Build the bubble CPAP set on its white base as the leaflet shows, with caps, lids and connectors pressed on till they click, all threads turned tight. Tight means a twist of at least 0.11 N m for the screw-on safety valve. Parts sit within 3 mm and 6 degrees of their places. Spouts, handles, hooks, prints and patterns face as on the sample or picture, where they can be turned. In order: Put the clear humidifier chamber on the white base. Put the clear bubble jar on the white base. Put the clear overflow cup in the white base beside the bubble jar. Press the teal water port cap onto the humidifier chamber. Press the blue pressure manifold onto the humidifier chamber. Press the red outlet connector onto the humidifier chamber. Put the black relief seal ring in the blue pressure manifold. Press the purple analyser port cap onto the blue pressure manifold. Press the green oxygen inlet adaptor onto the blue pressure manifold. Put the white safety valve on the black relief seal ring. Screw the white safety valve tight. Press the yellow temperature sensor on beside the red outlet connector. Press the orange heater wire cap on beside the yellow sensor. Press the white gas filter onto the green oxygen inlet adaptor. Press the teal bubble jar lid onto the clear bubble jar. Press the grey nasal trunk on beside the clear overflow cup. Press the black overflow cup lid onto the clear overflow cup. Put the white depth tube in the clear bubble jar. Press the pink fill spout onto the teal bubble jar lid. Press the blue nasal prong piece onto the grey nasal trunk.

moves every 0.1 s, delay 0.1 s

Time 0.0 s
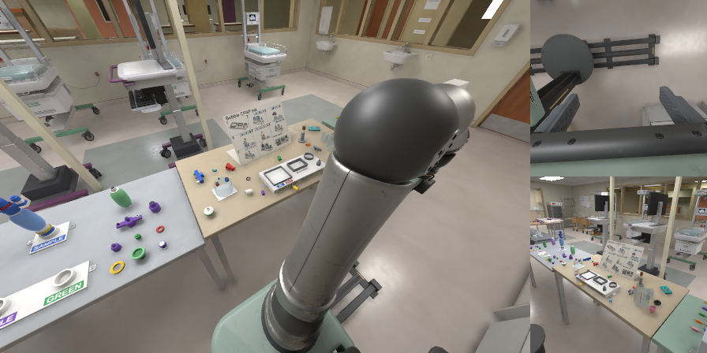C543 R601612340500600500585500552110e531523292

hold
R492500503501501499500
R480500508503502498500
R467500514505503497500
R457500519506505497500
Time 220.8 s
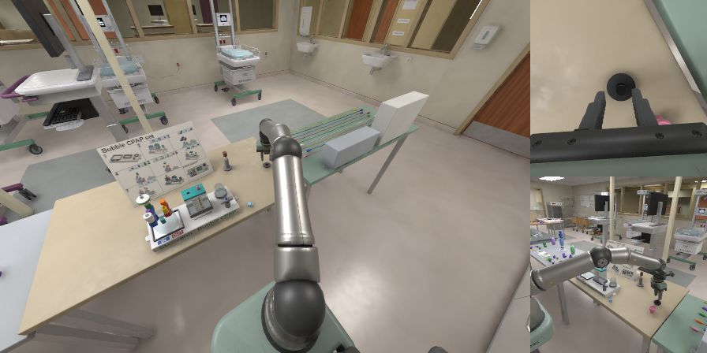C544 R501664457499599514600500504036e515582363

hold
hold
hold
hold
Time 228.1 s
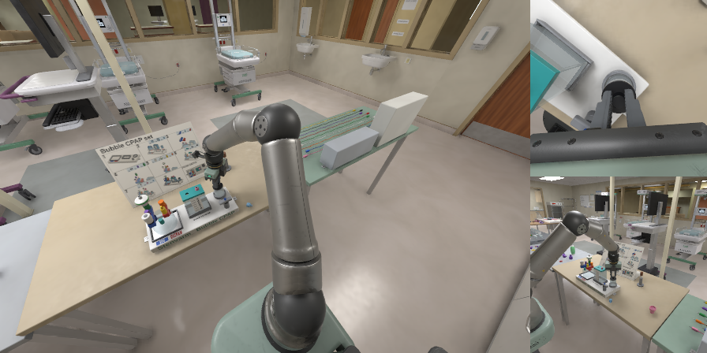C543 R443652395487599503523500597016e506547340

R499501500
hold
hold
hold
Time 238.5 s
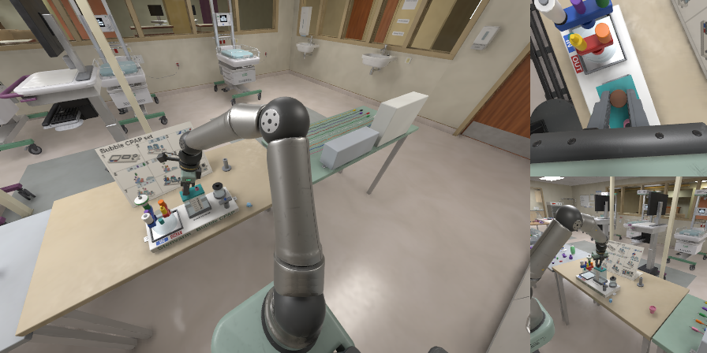C543 R419635371464593490470499596021e509542334

R500513500
R500514500
R499501501500500499500
R500501500
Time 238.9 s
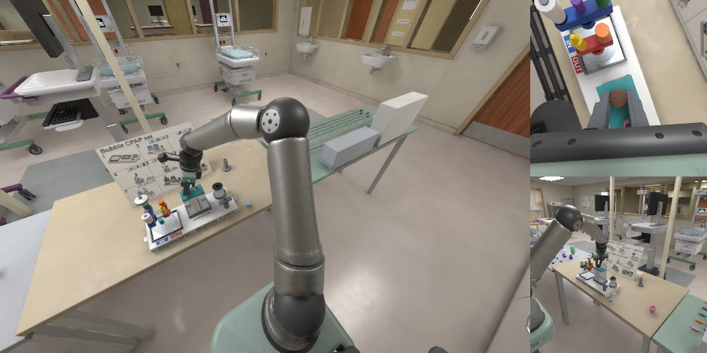C543 R418636371464593490471499596021e509542335

hold
R500501500
hold
hold
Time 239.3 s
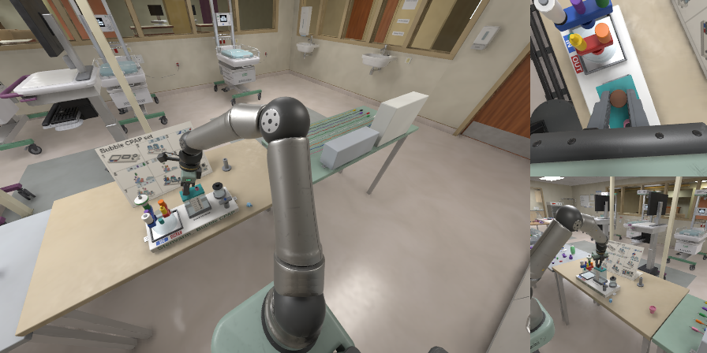C543 R419635371464593490471499596021e509542334

R500501500500500499510
hold
hold
hold
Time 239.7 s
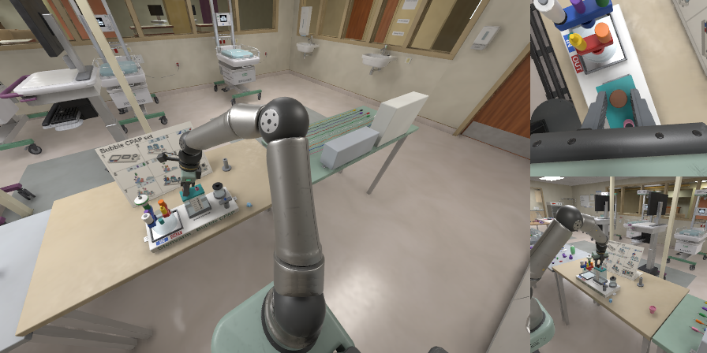C543 R419636371465593489470500596031e509542334

R501495500
R504484501
R512482506499504499527
R526495517496514496500
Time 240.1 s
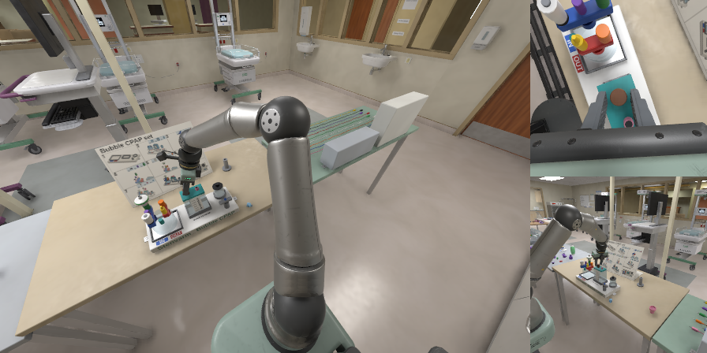C543 R419634371465593490470500596031e510541332

R537508526493521494500
R541513529493524494500
R542514529494525493500
R542514529494525493500
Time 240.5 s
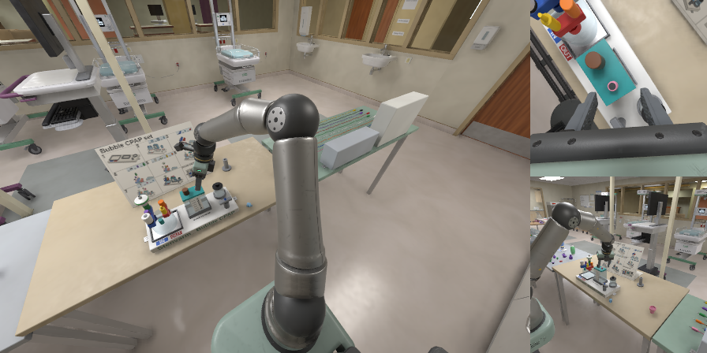C543 R434634381469595491499509600058e513540331

R541514529494524493500
R542514529495524493500
R542514529495525494500
R541513529496525494500
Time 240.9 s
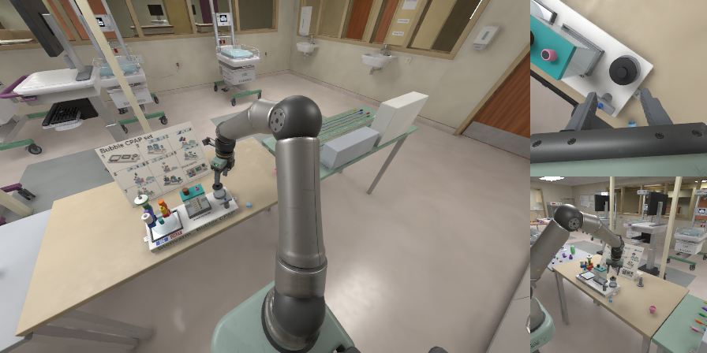C543 R453640394477597493537516591058e515541334

R541513529496525494500
R541514529497525494500
R542514530497525494500
R542514529497525494500
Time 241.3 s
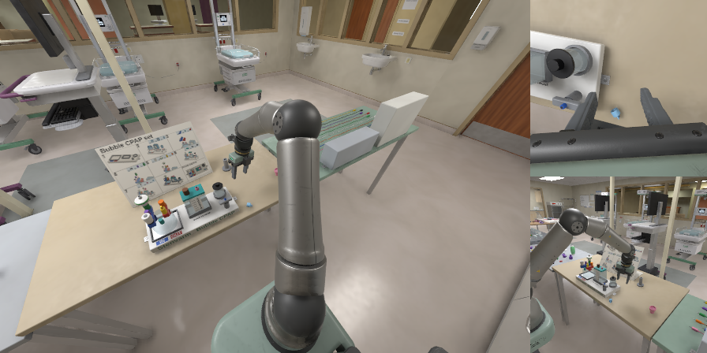C543 R471646407483598495571516569058e516545338

R542513529498525494500e505514514
R541513529499525494500e505515515
R542514529499526494500
R541514529499526494500
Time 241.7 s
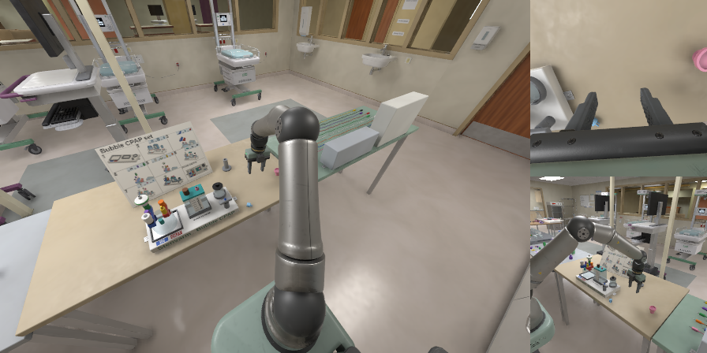C543 R490652420490599496593511536058e518552345

R541513529500525495500
R540513528501524495500
R536512525501522496500
R528509520501518497500
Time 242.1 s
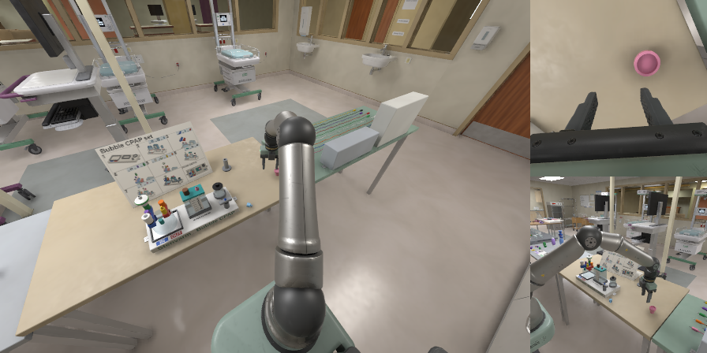C543 R509658432497600498600503497058e519561352

R520506514501512497500
R509503506
R502501501500501500500
hold
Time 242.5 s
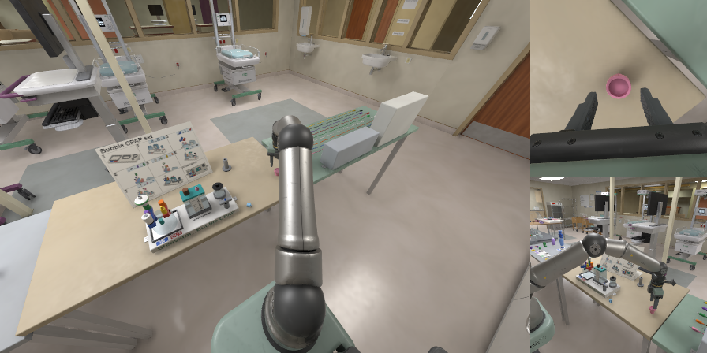C543 R518661439500600499598500478058e520567356

hold
R499505501501500499500
R499511501
R500515501501500500500
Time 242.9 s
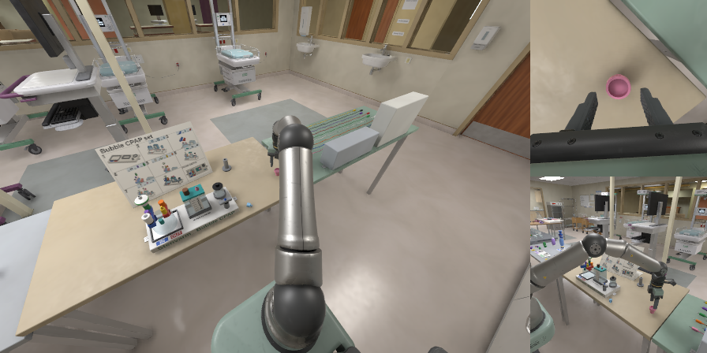C543 R518662439500600500597500478058e520567356

R501515501
R500513500
R500510500
R500506500
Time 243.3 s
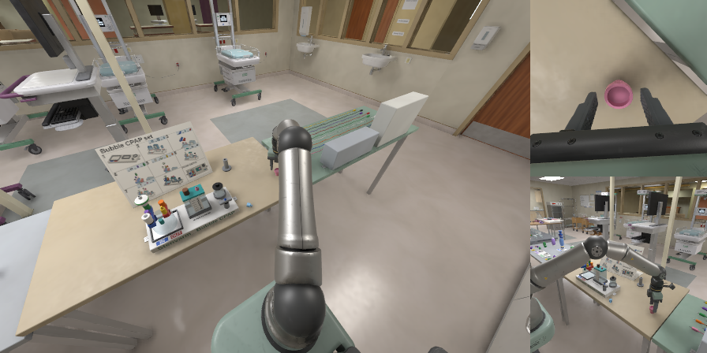C543 R518668439500600501597500478058e520570358

R500504500
hold
hold
R500500500500500500460
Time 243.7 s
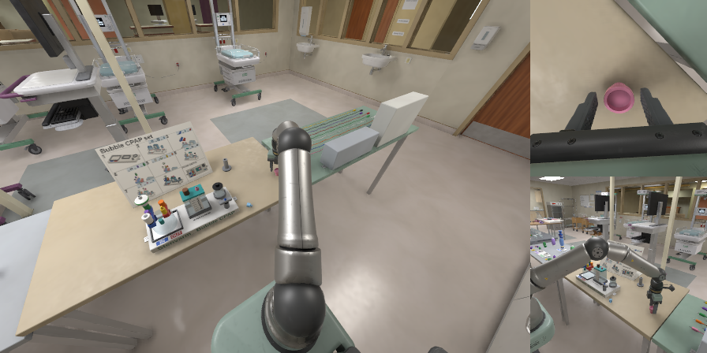C543 R518670439500600501597500478058e520571358

R500500500500500500460
R500500500500500500460
R500500500500500500490
R500500500500500500490
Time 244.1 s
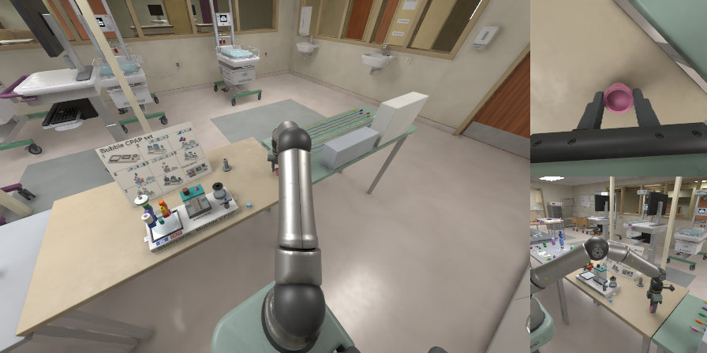C543 R518670439500600501597500478038e520571358

R500500500500500500490
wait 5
R499487499
R496474497500501500500
R486466490500504500500
R476464483499506500500
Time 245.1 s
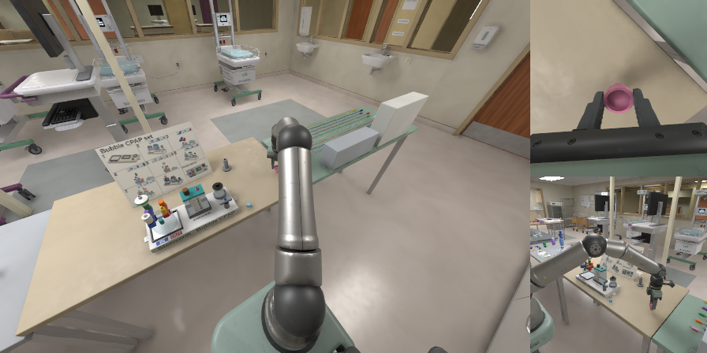C543 R516662438500600501597500476038e519567356

R470461479499507500500
R469462478500508500500
R469464478500508500500
R468464477499508500500
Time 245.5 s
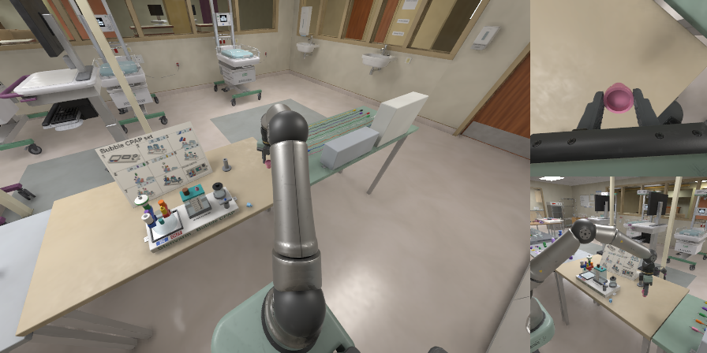C543 R503646429500600501594500465038e513554347

R466466476499508500500
R465469476500509500500e489480476
R464473475500509500500
R462476473499509500500
